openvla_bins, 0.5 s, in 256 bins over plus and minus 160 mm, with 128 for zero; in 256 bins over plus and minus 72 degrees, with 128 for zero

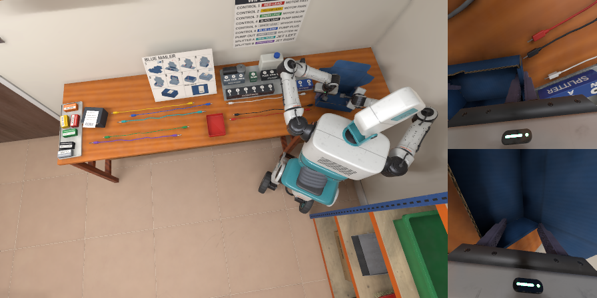R 842 -352 1552, 33 -32 89, 34 -84 -42, 86. L 625 -345 1577, 4 14 99, -98 -19 7, 9. Base. Camera 2217, 0 -32 -95

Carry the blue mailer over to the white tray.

125 125 120 127 129 130 172 128 128 128 128 128 128 0 128 128 128
